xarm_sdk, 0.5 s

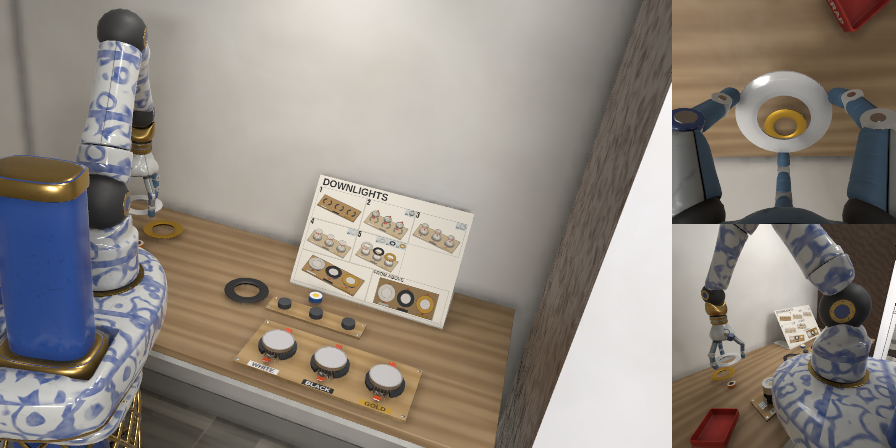R 475 65 139, 1 1 -100, 72 69 1, 108, tips 0 -62 147, 53 31 147, -54 31 147. Base. Camera -986 -443 899, 89 -1 -45, 5 -99 13
arm.set_servo_cartesian([475.2, 65.4, 139.1, 179.3, -0.1, 134.0])
arm.set_gripper_position(647)
arm.move_thumb(0.0, -62.0, 146.7)
arm.move_index(53.5, 31.0, 146.6)
arm.move_middle(-54.4, 30.7, 146.7)
base.move(0.0, 0.0, 0.0)

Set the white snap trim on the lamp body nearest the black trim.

arm.set_servo_cartesian([404.7, -43.5, 139.6, 179.7, -0.1, 134.0])
arm.set_gripper_position(558)
arm.move_thumb(0.0, -52.8, 146.9)
arm.move_index(41.1, 24.2, 146.7)
arm.move_middle(-42.0, 24.0, 147.0)
base.move(-0.1, 0.1, 0.0)
